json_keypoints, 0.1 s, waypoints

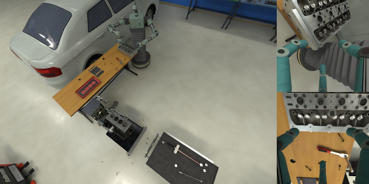R 439 -325 1012, -8 1 -100, 92 40 -7, 118, tips 0 -67 146, 58 33 147, -58 33 147. L 454 -1 947, -40 -62 -68, -37 -57 73, 80, tips 0 48 147, 41 -24 146, -41 -24 146. Base. Camera 2406 183 2515, -49 -8 -87, -2 100 -9
{"right": {"points": [448.5, -325.4, 1131.7, 375.9, -352.0, 1017.0, 502.1, -297.5, 1007.3], "thumb": [0.0, -67.1, 146.5], "index": [58.0, 33.3, 146.8], "middle": [-57.9, 33.0, 146.6]}, "left": {"points": [501.7, 73.3, 1028.3, 435.5, -29.0, 983.3, 472.1, 27.9, 910.2], "thumb": [0.0, 47.9, 146.6], "index": [41.4, -23.6, 146.5], "middle": [-41.5, -24.0, 146.4]}, "base": [0.0, 0.0, 0.000]}

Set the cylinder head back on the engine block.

{"right": {"points": [445.5, -349.6, 1122.5, 362.4, -362.0, 1012.3, 496.9, -333.7, 994.9], "thumb": [0.0, -67.4, 146.4], "index": [58.6, 33.5, 146.7], "middle": [-58.5, 33.3, 146.5]}, "left": {"points": [498.3, 75.5, 988.2, 432.0, -26.7, 943.0, 468.7, 30.7, 869.9], "thumb": [0.0, 48.1, 146.6], "index": [41.7, -23.5, 146.4], "middle": [-41.9, -24.2, 146.4]}, "base": [-0.3, -0.5, 0.000]}
